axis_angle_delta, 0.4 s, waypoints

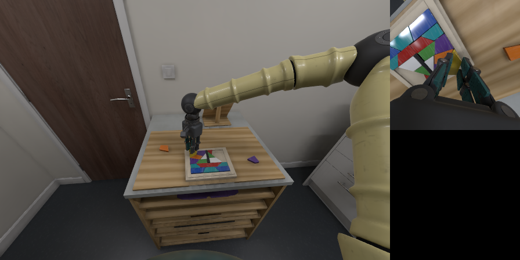R 619 18 86, 0 1 -100, 69 72 1, 21. Base. Camera 138 0 531, 82 1 -58, 1 -100 0

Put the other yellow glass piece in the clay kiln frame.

position: 0.6 -9.9 -0.4; rotation: -0.02 -0.01 1.00 29.7; gripper: 1.1
base: 0.0 0.0 0.0
